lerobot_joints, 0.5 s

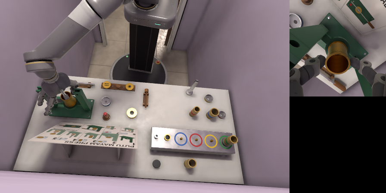R joints 1 55 -41 79 19 71 -26, 647 -287 966, 0 0 -100, 74 -67 0, 49, tips 0 -37 176, 30 112 168, 0 35 178, -30 114 165. Torso joints 828. Base. Camera 951 95 1771, -43 0 -90, -17 98 8
{"j1.pos": 1.4, "j2.pos": 55.0, "j3.pos": -40.8, "j4.pos": 78.8, "j5.pos": 18.8, "j6.pos": 70.7, "j7.pos": -26.3, "grip.pos": 32, "thumb_x.pos": 0.0, "thumb_y.pos": -37.2, "thumb_z.pos": 175.6, "index_x.pos": 30.3, "index_y.pos": 111.8, "index_z.pos": 167.7, "middle_x.pos": 0.0, "middle_y.pos": 34.7, "middle_z.pos": 178.0, "ring_x.pos": -30.3, "ring_y.pos": 113.9, "ring_z.pos": 165.2, "t1.pos": 828.3, "forward.pos": 0.0, "left.pos": 0.0, "turn_left.pos": 0.0}

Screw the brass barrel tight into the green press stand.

{"j1.pos": 8.6, "j2.pos": 51.1, "j3.pos": -28.1, "j4.pos": 78.7, "j5.pos": 8.2, "j6.pos": 66.4, "j7.pos": -70.2, "grip.pos": 37, "thumb_x.pos": 0.0, "thumb_y.pos": -40.6, "thumb_z.pos": 175.6, "index_x.pos": 30.3, "index_y.pos": 121.3, "index_z.pos": 159.8, "middle_x.pos": 0.0, "middle_y.pos": 38.1, "middle_z.pos": 178.0, "ring_x.pos": -30.3, "ring_y.pos": 120.5, "ring_z.pos": 159.8, "t1.pos": 828.1, "forward.pos": -0.1, "left.pos": 0.0, "turn_left.pos": 0.0}
